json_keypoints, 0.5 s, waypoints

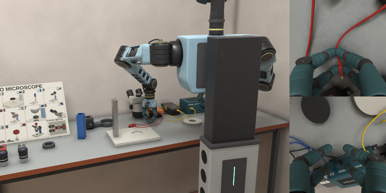R 506 -172 96, 30 -10 -95, 34 94 1, 18, tips 19 -17 131, 19 17 131, -19 17 131, -19 -17 131. L 507 180 16, 0 0 -100, 46 89 0, 0, tips 19 2 131, 19 -10 130, -19 -4 131, -19 15 131. Base. Camera -1159 584 607, 94 -21 -25, -22 -97 -1
{"right": {"points": [469.3, -159.1, 209.6, 499.3, -189.4, 95.8, 512.4, -153.7, 96.1], "thumb": [18.7, -17.2, 131.4], "index": [18.6, 16.9, 131.1], "middle": [-18.6, 17.0, 130.7], "ring": [-18.6, -16.7, 130.9]}, "left": {"points": [507.3, 180.2, 136.5, 511.7, 189.0, 16.5, 502.5, 171.2, 16.5], "thumb": [18.7, 2.5, 130.5], "index": [18.6, -9.6, 130.4], "middle": [-18.6, -3.7, 130.5], "ring": [-18.6, 15.0, 130.7]}, "base": [0.0, 0.0, 0.000]}

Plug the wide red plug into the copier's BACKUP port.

{"right": {"points": [469.4, -159.2, 209.5, 499.5, -189.4, 95.8, 512.4, -153.9, 96.0], "thumb": [18.7, -17.3, 131.3], "index": [18.6, 16.8, 131.5], "ring": [-18.6, -16.6, 130.9]}, "left": {"points": [492.4, 186.6, 137.8, 496.9, 195.4, 17.8, 487.7, 177.6, 17.8], "thumb": [18.7, -11.5, 122.2], "index": [18.6, 13.6, 117.9], "middle": [-18.6, 20.1, 116.0], "ring": [-18.6, -9.0, 118.8]}}
